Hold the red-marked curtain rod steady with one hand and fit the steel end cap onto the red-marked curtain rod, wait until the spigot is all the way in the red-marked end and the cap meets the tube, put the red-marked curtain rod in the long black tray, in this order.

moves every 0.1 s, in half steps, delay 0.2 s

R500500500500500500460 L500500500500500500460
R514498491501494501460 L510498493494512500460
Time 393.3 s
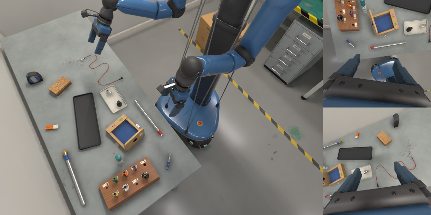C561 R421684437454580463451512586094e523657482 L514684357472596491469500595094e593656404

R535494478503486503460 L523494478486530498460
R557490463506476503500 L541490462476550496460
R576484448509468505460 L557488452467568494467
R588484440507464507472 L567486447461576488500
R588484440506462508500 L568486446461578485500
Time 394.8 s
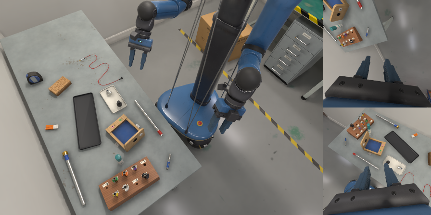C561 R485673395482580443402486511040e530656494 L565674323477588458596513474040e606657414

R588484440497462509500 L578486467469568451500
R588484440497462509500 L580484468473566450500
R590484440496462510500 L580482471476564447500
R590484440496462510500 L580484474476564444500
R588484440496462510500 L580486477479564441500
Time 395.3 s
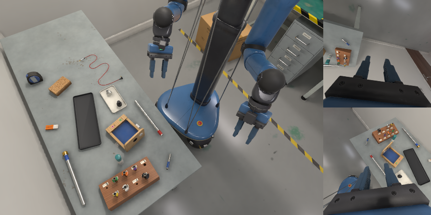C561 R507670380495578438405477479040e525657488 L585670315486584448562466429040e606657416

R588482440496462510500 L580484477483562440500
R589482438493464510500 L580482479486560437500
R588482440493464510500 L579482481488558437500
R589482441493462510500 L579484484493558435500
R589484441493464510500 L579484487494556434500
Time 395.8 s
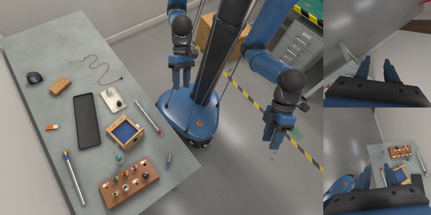C561 R531665364509576435421466450040e524656473 L607666309499579439485440422040e605657415

R576486448493470507500 L568486490497548442500
R557488463494478506500 L549490494499534458500
R531492479496486504500 L528494499499520475500
R510496493 L510496501
hold
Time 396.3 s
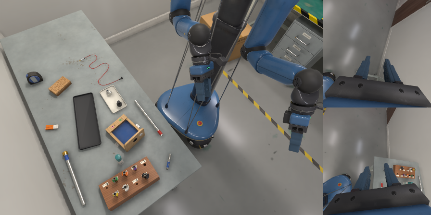C561 R549662352519574435438458434040e527654461 L623663306510575435433457439040e605657414

hold
hold
B500498500
B501492499
B502484498
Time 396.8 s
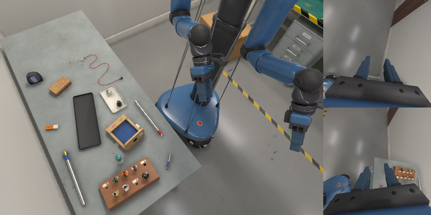C561 R549662352520573435438458434040e527654462 L623663306511575435433457440040e605657414

B504476498
R492498506 B505469497
B505461496
B506455495
B507450495
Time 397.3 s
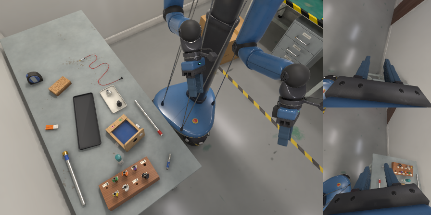C561 R536662360519573435438458434040e514654470 L609663314510575435432457440040e592657421

L499498501 B507445494
B508440494
B509437493
B509434493
B508433493
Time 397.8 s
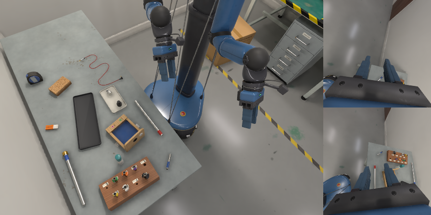C561 R503662381517573434436458436040e488654489 L575663332508575435431457442040e564657438

B509432493
B509433493
B509434493
B508436493
B508439494
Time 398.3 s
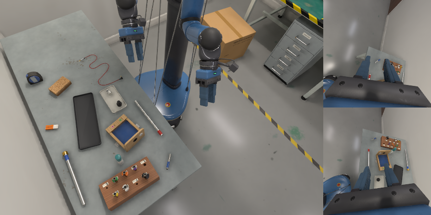C561 R469662404515573434434458438040e457654512 L540663354507575434429457444040e532657460

B508443494
B507448494
B506453495
B506460496
B505467497
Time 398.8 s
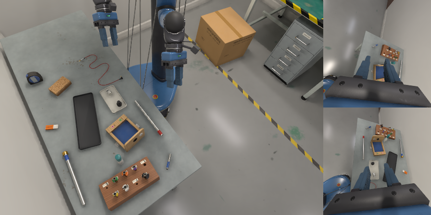C561 R445662422514573433433458439040e432654532 L514662370505575434428457445040e506657478

B503474497
B502481498
B502489499
hold
hold
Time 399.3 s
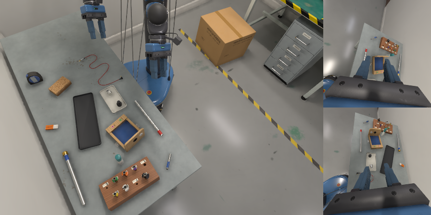C561 R433662430514573433432458440040e422654541 L503662378505575434427457446040e495657486

hold
R501504499 L501506499
R499514501e500514500 L499512501e500514500
R497526503e500530500 L497524503e501530499
R497536503e500540500 L497534503e500540500
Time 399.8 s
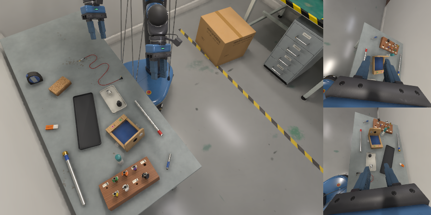C561 R434665430513573433433458440040e422655541 L503665377505575434427457446040e495658486

R500544500e500542503 L500546500e500540503
R501552499e500542506 L501554499e499540507
R501548499e500540503 L501548499e499540504
R500540500e500540500 L501540501e500540500
R500538503e500540500 L501538501e500540500
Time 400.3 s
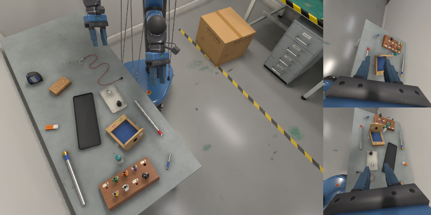C561 R434676430513573433432458440040e422667541 L503677377505575434427457446040e495669487

R499538501e500540500 L499538501e500540500
R500536500e501540499 L499536501e500540497
R500540500e500540500 L500540500e500540500
R501540499e500540500 L501540499e500540500
R500538500e500540500 L500538500e500540500
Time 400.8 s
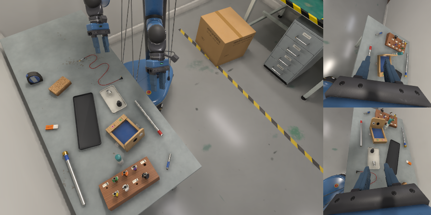C561 R434687430513573433432458440040e422678541 L503688377505575434427457446040e495680487

R500538500e500540500 L500536500e500540500
R500540500e500540500 L500538500e500540500
R500538500e500540500 L500538500e500540500
R500534500e501540499 L500534500e500540497
R500526500e500538494 L500526500e501540493
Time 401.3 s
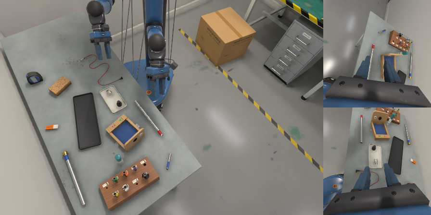C561 R434698430513573433432458440040e422689541 L503699377505575434427457446040e495691487

R501514501e501524496 L500514500e500526494
hold
R500498500
hold
hold
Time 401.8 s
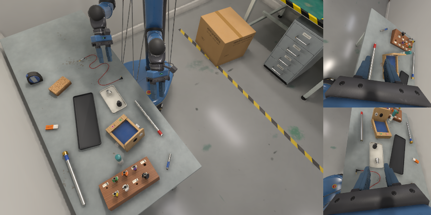C561 R434702430513573433432458440040e422694540 L503702377505575434427457446040e495697485

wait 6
L499500501
hold
hold
hold
R504510484504498496500 L502512486504500496500
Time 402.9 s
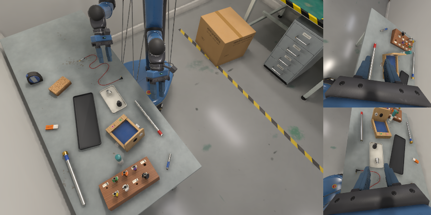C561 R434702430513573433432458440040e422694540 L503702377505575434427457446040e495697486

R505524466510496493500 L505524469510498490500
R504536446517496488500 L503538450517498483500
R507544435519494483500 L501548441521498478500
R502548433522494477500 L496552438522500474500
R496550441523496475500 L490552444519502471500
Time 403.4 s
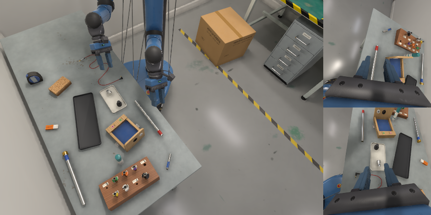C561 R435709419523579442431471433040e421690528 L504710368515581443424473441040e495696473

R490556452522500474500 L485556455518502473500
R486562465519502477500 L484562468514502477500
R490556482512502484500 L490554482507502487500
R494540494 L497538494503502494500
R499520501 L500518500
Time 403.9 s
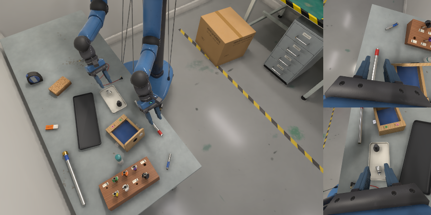C561 R433725407540581458429499430040e416681511 L500726356532583455420499440040e492693460

R502506504500500500500
R501502501 L500500503
hold
hold
hold
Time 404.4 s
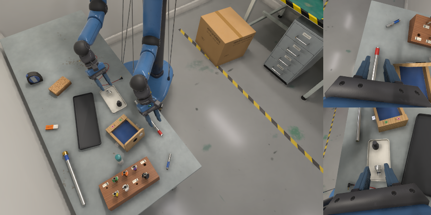C561 R433728407541581458429500430040e416681511 L500729356533583455419500441040e492693460

R507520496 L506520494
R511540491 L510540490
R512546490 L511548488
R511542488 L510544487
R508528491 L507530493
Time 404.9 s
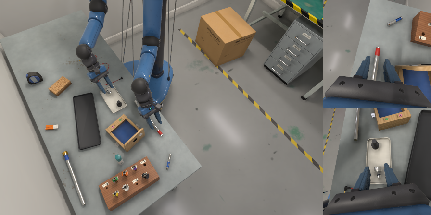C561 R435735405541581458429500430040e417680509 L502736354533583455420500441040e492693459

R503514497 L503514497
R500506500 L500506500
hold
hold
R500498500500500500460 L501498501500500500460
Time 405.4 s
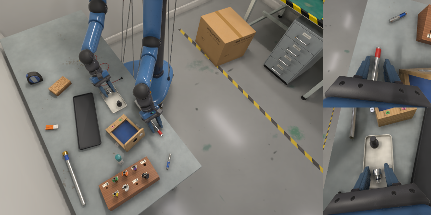C561 R436739404541581458429500430040e417678507 L503741353533583455420500441040e493693459

hold
L500500500
hold
hold
R500500500
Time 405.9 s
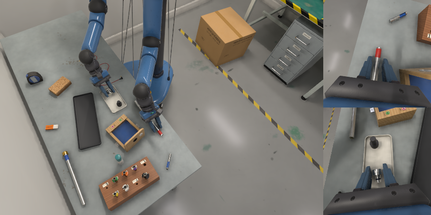C561 R436739404541581458429500430024e417678507 L503741353533583455420500441015e493693459

R500498500 L500496500
R500488500 L500486500
R500474500 L500474500
R501460501 L500460503
R501450501 L500448503
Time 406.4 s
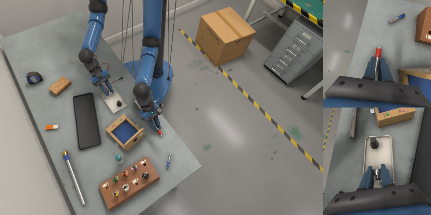C561 R436736404541581458429500430024e417679508 L503738353533583455419500441015e493693459

R501446501 L501446501
R500450500 L501450499
R500470500 L500470500
R500490500 L500490500
hold
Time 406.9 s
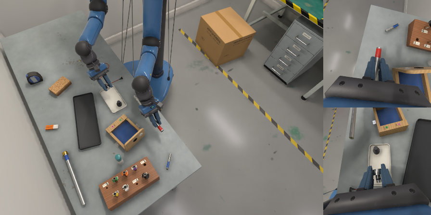C561 R436724404541581458429500430024e417679508 L503726353533583455419500441015e492693457

hold
R500486500 L493476507499500501500
R501470499500502497500 L482450516496502504500
R503458491500504494500 L466436533492506509500
R505452483500508492500 L448432549488508513500
R506448476500512486500 L436436558485510516500
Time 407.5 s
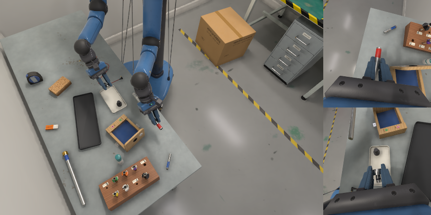C561 R436720403542581458428501431024e417678507 L500719355530583452419496442015e492693461

R509452470501516482500 L432442563485510519500
R509462464502518477500 L428450564484512520500
R509466462502518477500 L424456563481514520500
R506470464502520477500 L421462566479516525500
R505474466502518474500 L417470570478518526500
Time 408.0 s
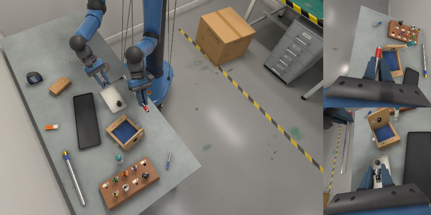C561 R439708395548574453420514441024e416673501 L482702372512577438416475452015e493697478

R503476467502518474500 L416478572477518527500
R502476469504518476500 L414486570478518529500
R501478467505516474500 L413498569477518530500
R499480469506516476500 L411508567477518533500
R498484476504512482500 L411516565478518535500
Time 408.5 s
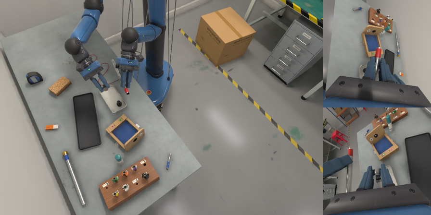C561 R440701386556563446417536456024e414668496 L459696391484562423420446474015e505695501

R498490484501508487500 L412524557481516534500
R498494493 L422526530484516534500
L436522500487516531500
R500500500500500500500 L467512482492510520500
L492502479
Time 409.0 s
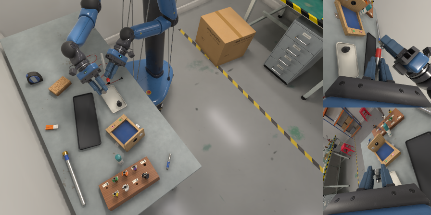C561 R439698381559557443420547464024e413665494 L436701403456537418439421497015e518691507

L501498487500500503500
hold
hold
hold
L500500500
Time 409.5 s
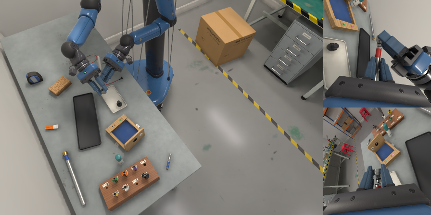C561 R439699381559557443420547464024e413665494 L434702400452532418444417500015e516692507

hold
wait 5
R501498501
R504496501
R504496504
hold
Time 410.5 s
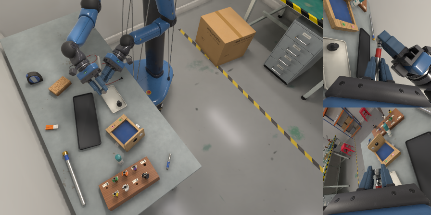C561 R440698381559557443420547464024e413666494 L434702400452532418444417500015e515692507

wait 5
R499498501
hold
hold
hold
hold
R500500503
hold
R499498504
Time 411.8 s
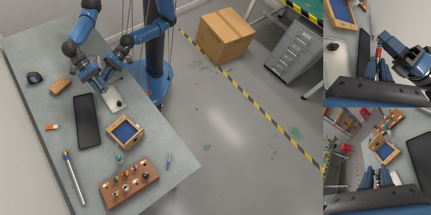C561 R440698381559557443420547464024e413666494 L434702400452532418444417500015e516692507

R499498504
R499500504
R499500504
R499500507
hold
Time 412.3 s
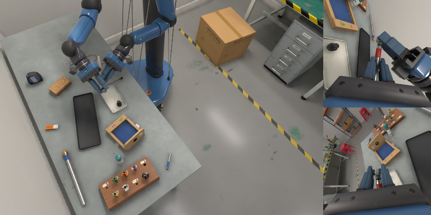C561 R440698382559557443420547464024e413667495 L434702400452532418444417500015e516692507

hold
hold
R499500504
R497500509
R496502513
